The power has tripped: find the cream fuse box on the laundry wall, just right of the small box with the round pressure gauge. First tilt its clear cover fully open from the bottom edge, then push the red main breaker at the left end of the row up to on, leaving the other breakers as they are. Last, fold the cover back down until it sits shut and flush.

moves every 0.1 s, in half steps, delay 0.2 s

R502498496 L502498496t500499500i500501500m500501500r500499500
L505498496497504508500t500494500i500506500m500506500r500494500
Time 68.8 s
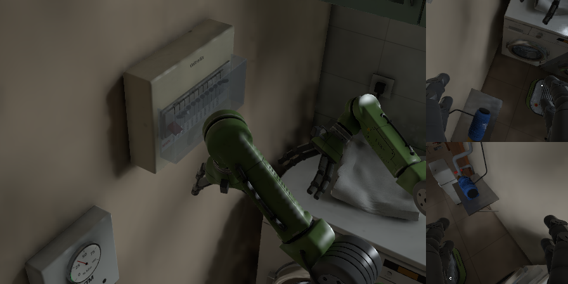C537 R563748538434566464457507590126t518426647i518574647m482574647r482426647e641723493 L511699468507590544597504476126t518574647i518426647m482426647r482574647e559684401

Re497498503 L513496497491510523500t500488500i500512500m500512500r500488500e517510514
L520494499484518540500t500489500i500512500m500512500r500488500
L524492503479526552500t500491500i500511500m500511500r500489500
L524490506471532559500t500494500i500511500m500511500r500489500
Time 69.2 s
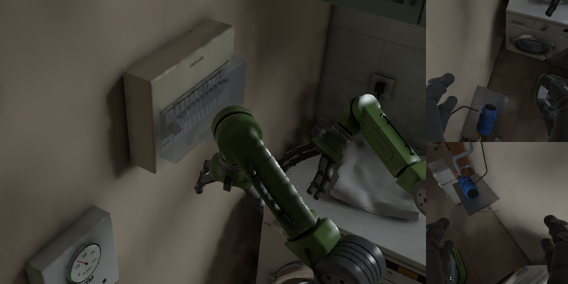C537 R563749537434566464457507590126t518426647i518574647m482574647r482426647e641723493 L512699468499592539595514471114t518565647i518435647m482435647r482565647e561685402

L521492509465534561500t500495500i500511500m500511500r500489500
L515492511460536561500t500495500i500511500m500511500r500489500
L510494512458536559500t500493500i500511500m500511500r500489500
L506494513454536557500t500492500i500511500m500511500r500489500
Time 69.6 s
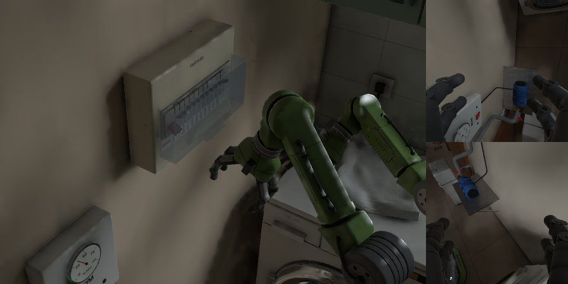C537 R563748537434566464457507590126t518426647i518574647m482574647r482426647e641723493 L516697470466591523571541444092t518556647i518448647m482448647r482552647e574686407

L505494515453534556500t500491500i500505500m500505500r500495500
L503494519450532553500t500491500i500505500m500505500r500495500
L500496518448532553500t500491500i500504500m500504500r500496500
L497496518445530552500t500502500i500503500m500503500r500497500
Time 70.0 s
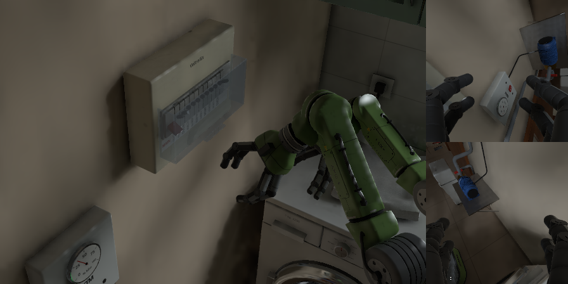C537 R563748537434566464457507590126t518426647i518574647m482574647r482426647e641723493 L516695473434575508534539415072t518546647i518459647m482459647r482541647e586691411

R500498497 L496498520443530551500t500493499i500516498m500516498r500484498
L494498521442528549500t500497500i500501500m500501500r500499500
L491498521442524549500t500493499i500506499m500506499r500494499
L488498520441522548500t500499500i500493500m500493500r500507500
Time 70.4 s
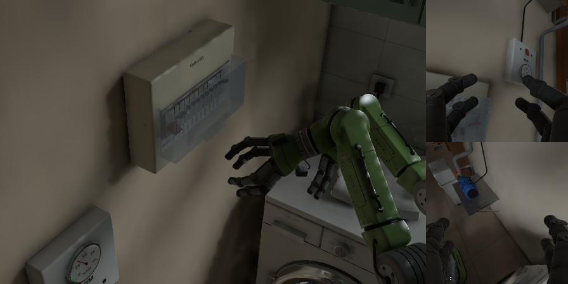C537 R563748538434566464457507590126t518426647i518574647m482574647r482426647e641723493 L514693478411546500503507400056t518540647i518468646m482468646r482532646e593700414

L488498520438520548500i500495500m500495500r500505500
L488498520438518548500
L487498522438516548500
L486498520436514549500
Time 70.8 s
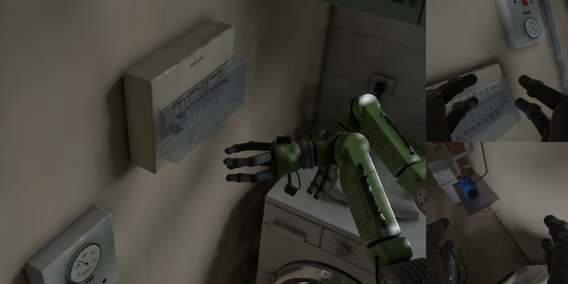C537 R563748538434566464457507590126t518426647i518574647m482574647r482426647e640723493 L512692484401513502493460409058t518537646i518464646m482464646r482536646e596709413

L484498519438512550500
L483498517438510550500
L483498517438506550500
L483498514444504548500
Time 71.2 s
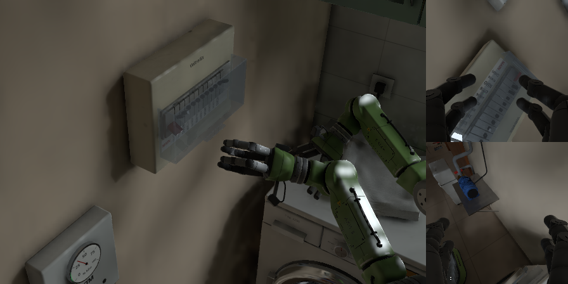C537 R563748538434566464457507590126t518426647i518574647m482574647r482426647e640723493 L509690490403480514507422437059t518537647i518462646m482462646r482537646e596718410

L486498512451504541500
L488498508460502534500
L493498504471502527500
L496498501483502517500
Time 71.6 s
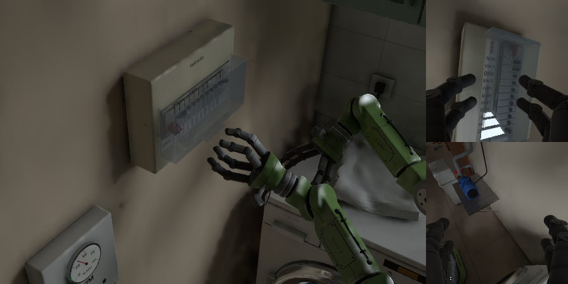C537 R563748538434566464457507590126t518426647i518574647m482574647r482426647e640723493 L506689494414459529534410472059t518537647i518462646m482462646r482538646e593725406

L497498497494500508500
hold
hold
hold
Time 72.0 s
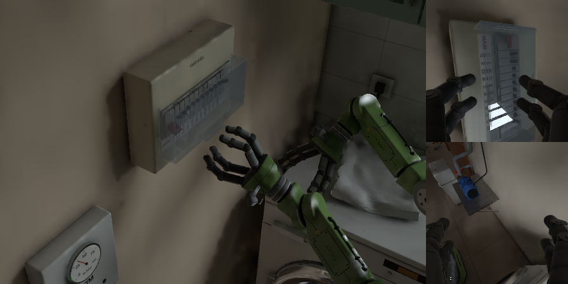C537 R563748538434566464457507590126t518426647i518574647m482574647r482426647e641723493 L506689495419453535543412482059t518537647i518462646m482462646r482538646e591728405

hold
L502498493
L501496492
hold
L500496494
hold
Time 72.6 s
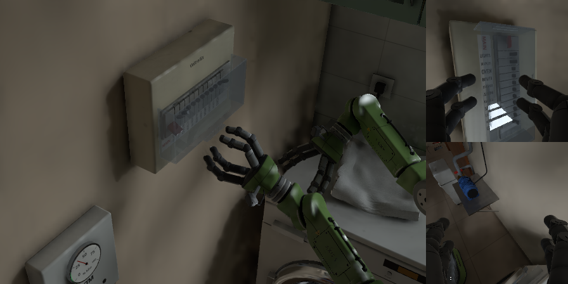C537 R563748538434566464457507590126t518426647i518574647m482574647r482426647e640723493 L506689495419453535543412482059t518537647i518462646m482462646r482538646e591728404

L502498496
L501498502500504500500
L500498521503512503500
L494496536502518506500
L483488538501514504500
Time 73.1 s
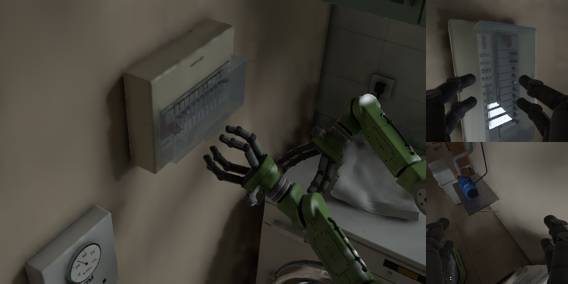C537 R563748538434566464457507590126t518426647i518574647m482574647r482426647e640723493 L506689496420453536543412481059t518537647i518462646m482462646r482538646e591728404

L476480531501508502500
L481470518
Re497498503 L494466505e489492515
L505462493
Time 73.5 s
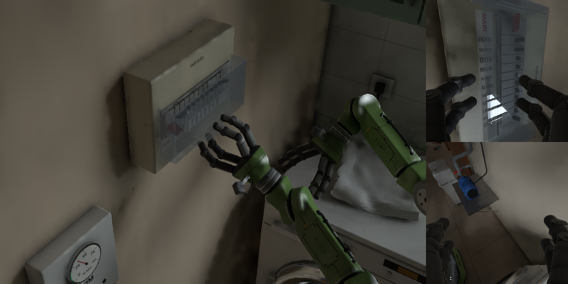C537 R563749538434566464458507590126t518426647i518574647m482574647r482426647e640723493 L502686504424450542544413476059t518537647i518462646m482462646r482538646e587727409

L515464484
L526466478499500498500
L535466473497500497500
L553454463499500496500i500508500m500504500
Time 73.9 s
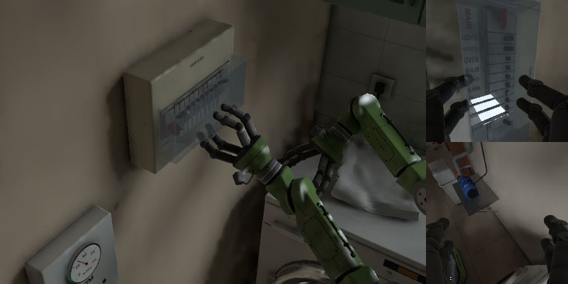C537 R563748538434566464458507590126t518426647i518574647m482574647r482426647e641723493 L503679504424451542543413476064t518537647i518457647m482460647r482538646e586725410

L556452460498500494500i500504500
L551438462496500493500
L545426467495500491500i500503500
L535416473495498491500
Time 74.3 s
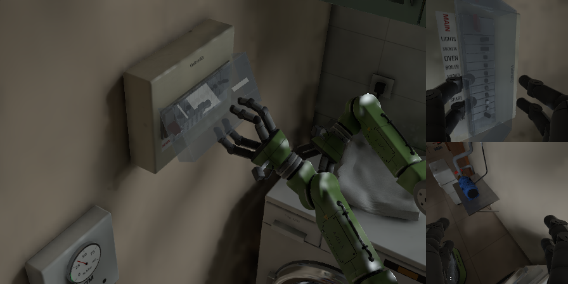C537 R563748537434566464457507590126t518426647i518574647m482574647r482426647e641723493 L513670497423454544540411477060t518537647i518461647m482462647r482538646e593721403

L524410482495498491500
L512404490496500493500
L505408493495500494500
L496422498496500495500i500503499
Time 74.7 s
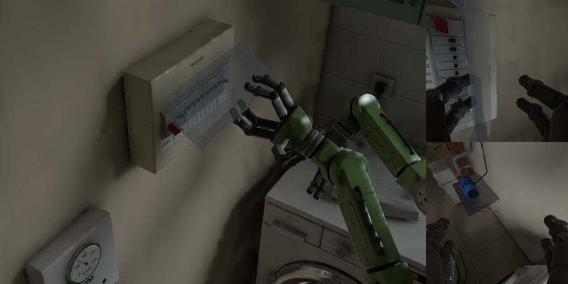C537 R563749538434566464457507590126t518426647i518574647m482574647r482426647e640723493 L519652493419461545534408481060t518537647i518462647m482462647r482538646e596717402

L491434502496500495500
L488450502497500497500
L490466501i500503500
hold
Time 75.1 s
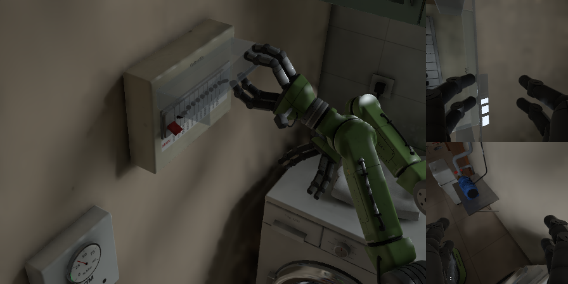C537 R563748538434566464458507590126t518426647i518574647m482574647r482426647e641723493 L518637494418465546530406483059t518537647i518462646m482461647r482538646e594704407

L500492494500500500500m500502500
Lm500504500
Li500505500
L503500492
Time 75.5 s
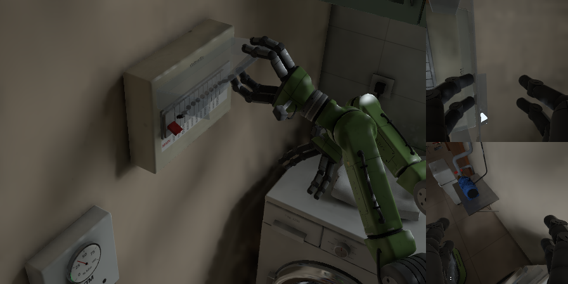C537 R563748538434566464457507590126t518426647i518574647m482574647r482426647e641723493 L517634495418467546529406484061t518537647i518461646m482460647r482538646e593700408

L519516476500500500500i500506500m500505499
L530538461499498498500m500506499
L527562451498496494500i500501500m500502500
L511580446497496490500i500498500m500499500
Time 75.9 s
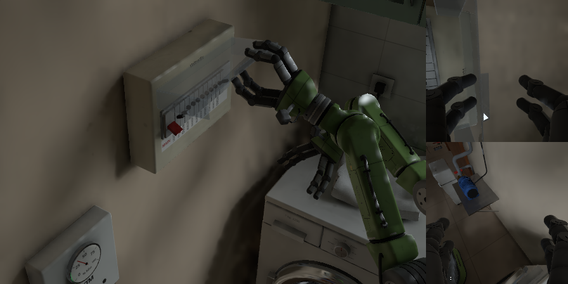C537 R563749538434566464457507590126t518426647i518574647m482574647r482426647e640723493 L519637492418467546529406484057t518537647i518465646m482463646r482538646e594702406

L493590443495496488500i500497500m500498501
L478594443494494490500
L463592445494494490500
L454590450495496488500m500499500
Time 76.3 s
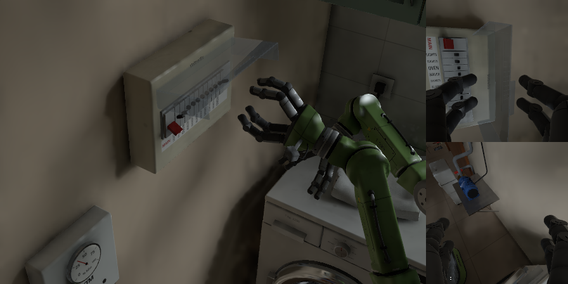C537 R563748537434566464457507590126t518426647i518574647m482574647r482426647e640723493 L521653481415474545523404488058t518537647i518464646m482463647r482538646e597720401

L445588460497496490500
L435584474495496491500
L427576488496496493500
L423568502496496493500
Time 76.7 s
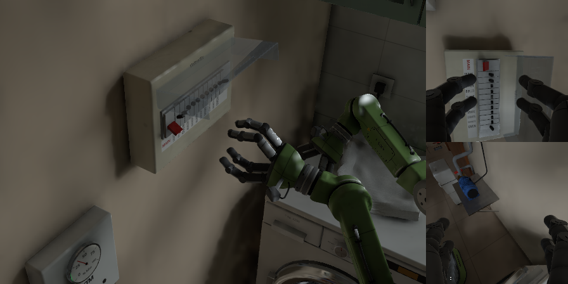C537 R563748537434566464457507590126t518426647i518574647m482574647r482426647e640723493 L510673472412482544516402492058t518537647i518463646m482462647r482538646e596731392

L422554516
L426540524
L435526526
L448514526
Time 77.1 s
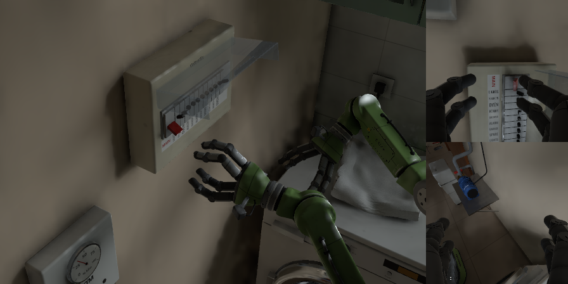C537 R563748538434566464458507590126t518426647i518574647m482574647r482426647e640723493 L493686474410486542513401494058t518537647i518463646m482462647r482538646e590734393

L461498522
L472486516
L482478510
L491474502
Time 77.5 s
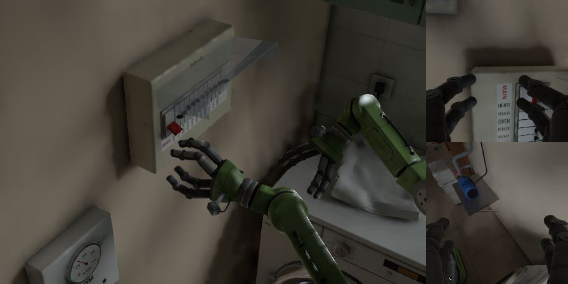C537 R563748538434566464458507590126t518426647i518574647m482574647r482426647e641723493 L482689480410486542513401494058t518537647i518463646m482462647r482538646e583732399

L500470497
L508470494
L509466492r500506501
L511462491r500511502
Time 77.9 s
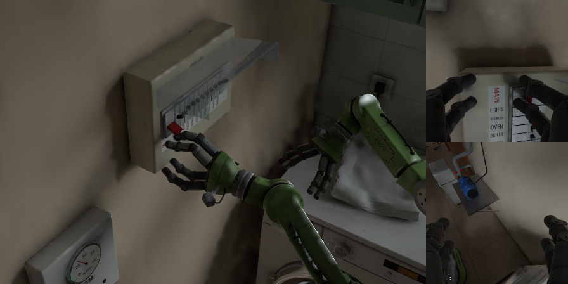C537 R563748538434566464457507590126t518426647i518574647m482574647r482426647e641723493 L481684481410486542513401495058t518537647i518463646m482462647r482531645e580728401

L509460489r500517503
L508458491r500523503
L506458492r500529504
L505460493r500535504
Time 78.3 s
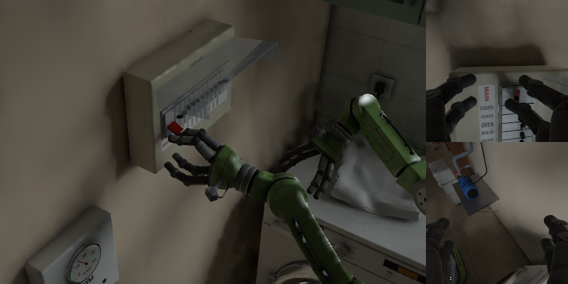C537 R563748538434566464457507590126t518426647i518574647m482574647r482426647e641723493 L482680480410487543512401495058t518538647i518463646m482462647r482518643e581726401

Lr500542504
Lr500547504
Lr500526501
Lr500525501
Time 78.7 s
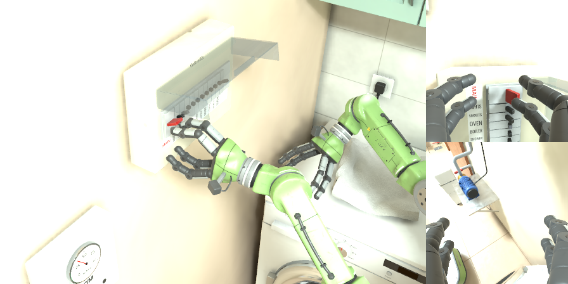C537 R563748537434566464457507590126t518426647i518574647m482574647r482426647e641722493 L483675480411486543513401495058t518538647i518463646m482462647r482532646e581724401

L505490493500500497500r500525501
L527496479497500490500r500526501
L555498463494500484500r500525500
L581498457489502475500r500501500
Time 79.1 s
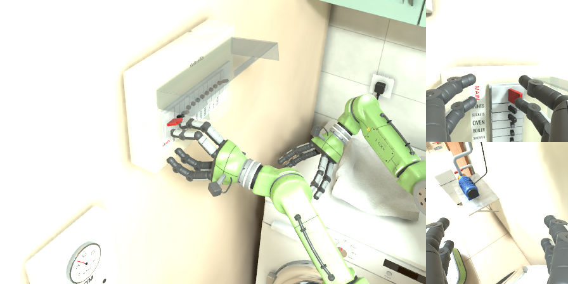C537 R563749538434566464457507590126t518426647i518574647m482574647r482426647e640723493 L484676479411488543511401496058t518538647i518463646m482462647r482538647e581724401

L594482459486502468500r500485500
L593460468484502466500r500482500
L584442481484504466500
L567422493483504467500
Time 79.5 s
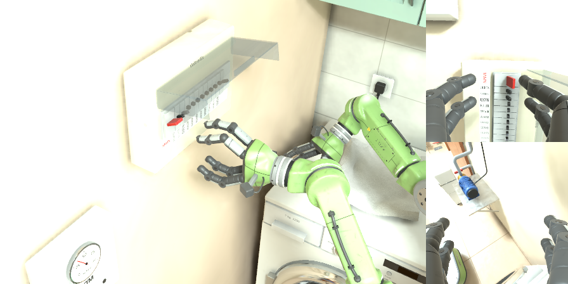C537 R563748537434566464457507590126t518426647i518574647m482574647r482426647e641723493 L501673471411508544493400504058t518537647i518463646m482462647r482546647e589722396

L550408500483504467500e471400580
L535404501484504469500r500499500
L524402506487504472500
L503414510488504473500
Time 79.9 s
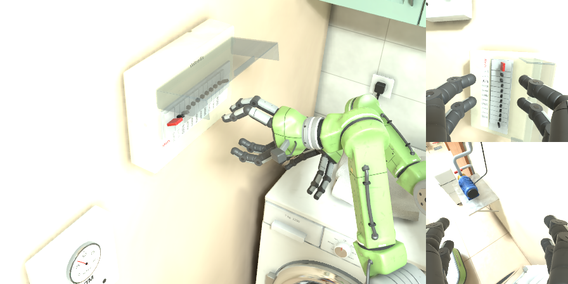C537 R563749538434566464458507590126t518426647i518574647m482574647r482426647e640723493 L514658471417533544471406516058t518537647i518463646m482462647r482539647e587706406

L486428514489504475500
L470456520490502479500
L461486525491502484500
L466518521495502488500e467484520
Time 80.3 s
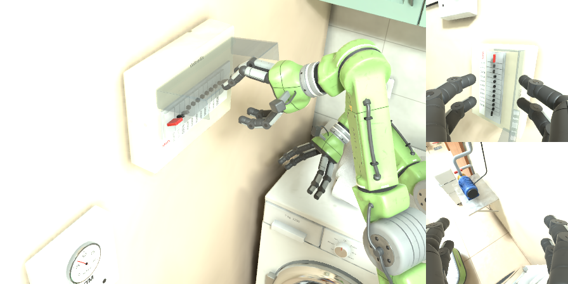C537 R563748537434566464458507590126t518426647i518574647m482574647r482426647e641723493 L514642475426553541454416527059t518538647i518463646m482462647r482538647e583676412

L481542508498502491500
L502560493499502496500
L523568481
L526580481499500498500
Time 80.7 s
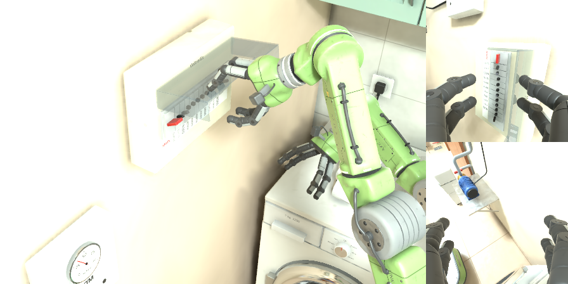C537 R563749538434566464457507590126t518426647i518574647m482574647r482426647e641723493 L508648479432562539447421531059t518538647i518463646m482462647r482538647e577669414

L515590487498500494500
L494596500495500491500
L479598510495498491500
L467586517495498491500
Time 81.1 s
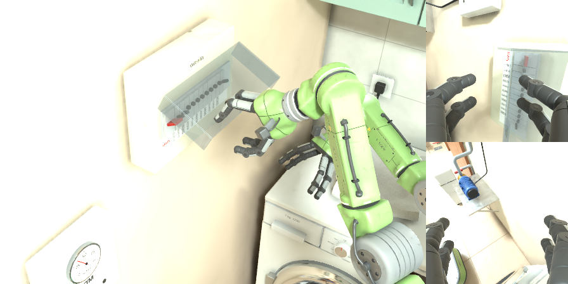C537 R563748537434566464457507590126t518426647i518574647m482574647r482426647e641723493 L512666476434564539445423532059t518538647i518463646m482462647r482538647e579686413

L461570522496500493500
L463552521498500494500
L466536519497500497500
L470522515499500498500
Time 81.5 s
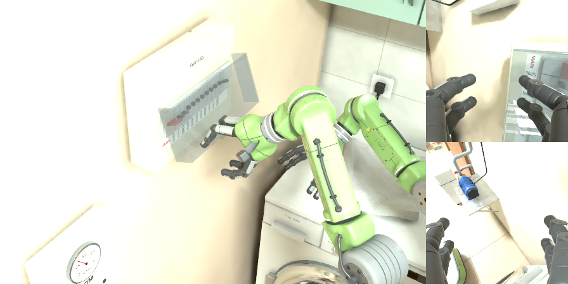C537 R563749538434566464457507590126t518426647i518574647m482574647r482426647e640723493 L504684481437569536440428535059t518538647i518463646m482462647r482538647e576696414

L476514512499500498500
L479508510
L481504508
L479506510
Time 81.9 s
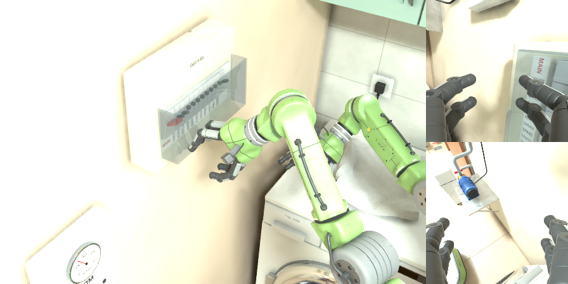C537 R563748537434566464458507590126t518426647i518574647m482574647r482426647e641723493 L499689485439571535439429536057t518536646i518463646m482462647r482535646e572696416

L476508512t500505501r500507501
L478510511t500507501r500510501
L482508507t500509501r500512502
L485510505497500497500t500512502r500516502
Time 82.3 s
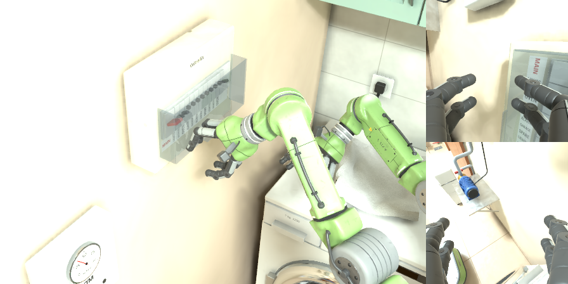C537 R564748537434566464457506590126t518426647i518574647m482574647r482426647e640723493 L497688486438570536440428535052t518531645i518463646m482462647r482529645e570695417

Lt500514502r500518502
Lt500512502i500502500m500503500r500516503
L495510497t500519502i500497500m500498500r500524502
L510510481t500527501i500491500m500492500r500533500
L524508461t500533498i500485500m500486500r500539497
Re500498500 L534504442t500536495i500482500m500482500r500541493e524526466
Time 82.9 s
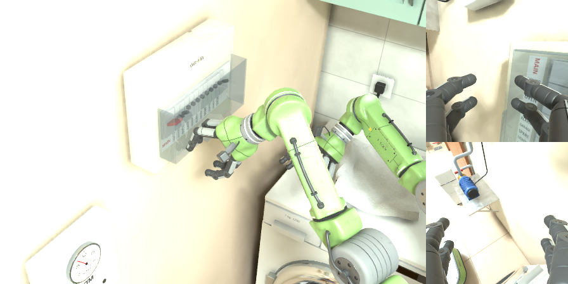C537 R564748537434566464457507590126t518426647i518574647m482574647r482426647e640722494 L497689486438570536440429535054t518533646i518463646m482463647r482531646e570695417

L537508426t500531493i500484500m500483500r500537491
L535516418t500503500r500510498
L527520417t500489504r500489504
L516528420t500485505r500481506
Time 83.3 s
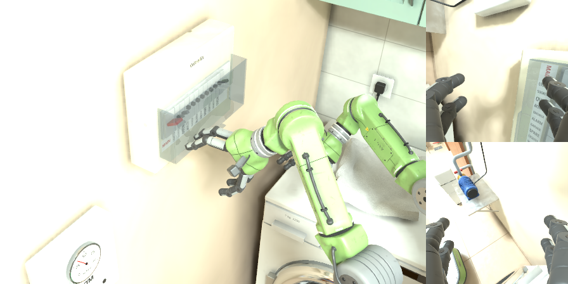C537 R562749538434566464457507590126t518426647i518574647m482574647r482426647e640722493 L503691476439571536439429536113t518574643i518444647m482444647r482576642e575702410

L507530431t500491502i500499500r500485504
L502528443
L500518463
L500506482
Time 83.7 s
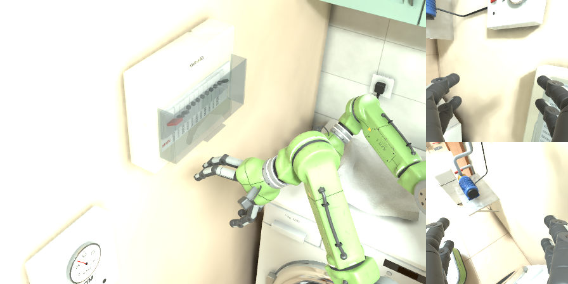C537 R563748537434566464457507590126t518426647i518574647m482574647r482426647e641722493 L507697460439570536439429536106t518562647i518440647m482439647r482564646e578712401

Le493508504
hold
hold
L502500496
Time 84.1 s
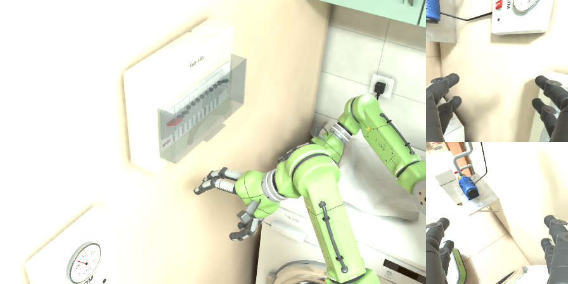C537 R563748538434566464457507590126t518426647i518574647m482574647r482426647e641722493 L506699456439571535439429536105t518561647i518439647m482439647r482561646e578715398

hold
hold
L500502497
hold
hold
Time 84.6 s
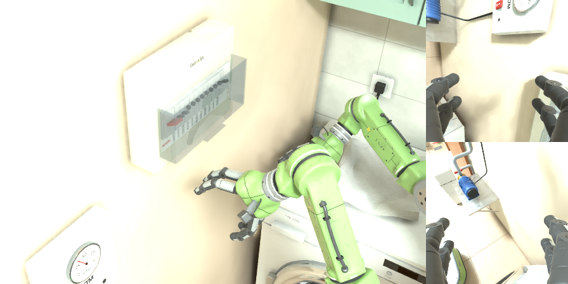C537 R563748538434566464457507590126t518426647i518574647m482574647r482426647e641722493 L507699456439571535439430536105t518561647i518439647m482439647r482561646e578715398

hold
L502498496
hold
hold
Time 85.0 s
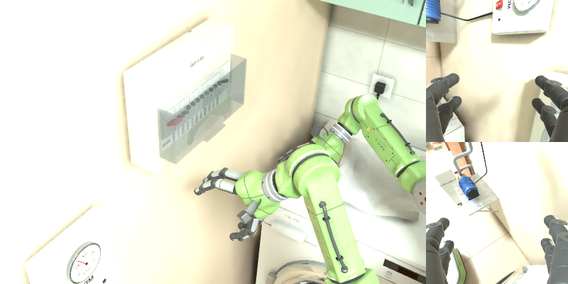C537 R563748538434566464457507590126t518426647i518574647m482574647r482426647e641722493 L507700456439571535439430536105t518561647i518439647m482439647r482561646e578715398

hold
hold
hold
hold
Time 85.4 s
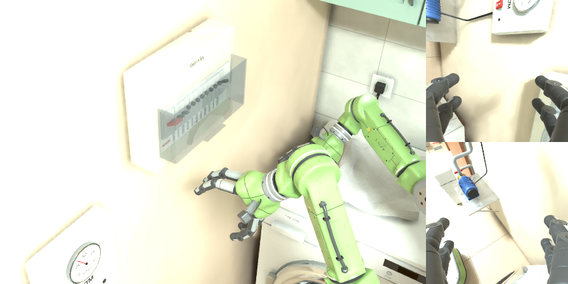C537 R563748538434566464457507590126t518426647i518574647m482574647r482426647e641722493 L507700456439571535439430536105t518561647i518439647m482439647r482561646e578715398

done
